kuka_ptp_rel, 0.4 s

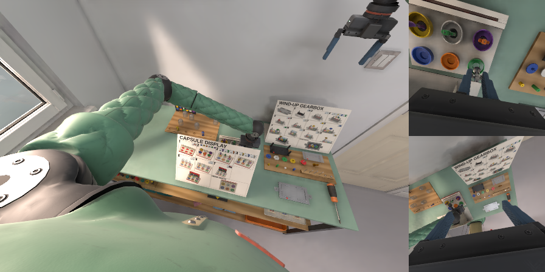R joints 105 44 -93 91 -80 97 -133, 851 -255 594, 0 0 -100, 0 -100 0, 110. L joints 73 23 -107 99 69 -70 92, 667 -38 80, 0 0 -100, 16 -99 0, 22. Torso joints 866. Base. Head 22 52. Camera 137 25 837, 56 23 -79, 37 -93 -1

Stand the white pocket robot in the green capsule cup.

L: PTP_REL {A1 -0.11, A2 0.20, A3 -0.05, A4 0.04, A5 -0.13, A6 0.10, A7 -0.10}
L: GRIP(12.4)
